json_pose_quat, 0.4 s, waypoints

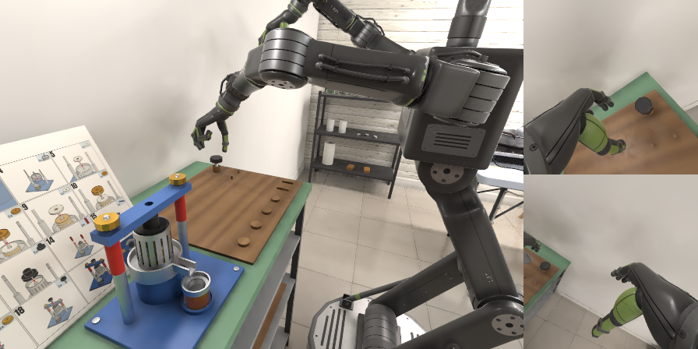R 548 -222 415, 0 0 -100, 100 0 0, 96, tips 15 -12 123, 21 106 124, 4 106 125, -13 107 122, -28 104 102. L 646 74 126, -2 0 -100, -100 -5 2, 68, tips 15 -5 124, 24 -89 126, 6 -88 125, -10 -40 66, -21 -39 59. Base. Camera 193 816 416, 32 -85 -41, -93 -37 4
{"right": {"position": [0.548, -0.222, 0.415], "rotation": [0.000, -0.707, -0.707, 0.001], "gripper": 0.096, "thumb": [0.015, -0.012, 0.123], "index": [0.021, 0.106, 0.124], "middle": [0.004, 0.106, 0.125], "ring": [-0.013, 0.107, 0.122], "little": [-0.028, 0.104, 0.102]}, "left": {"position": [0.646, 0.074, 0.126], "rotation": [0.006, 0.724, -0.689, -0.006], "gripper": 0.068, "thumb": [0.015, -0.005, 0.124], "index": [0.024, -0.089, 0.126], "middle": [0.006, -0.088, 0.125], "ring": [-0.010, -0.040, 0.066], "little": [-0.021, -0.039, 0.059]}, "base": [0.000, 0.000, 0.000]}

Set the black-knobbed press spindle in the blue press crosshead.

{"right": {"position": [0.548, -0.223, 0.415]}, "left": {"position": [0.673, 0.008, 0.095], "rotation": [0.003, 0.717, -0.697, -0.003], "gripper": 0.069, "middle": [0.006, -0.089, 0.125], "ring": [-0.010, -0.041, 0.066]}}
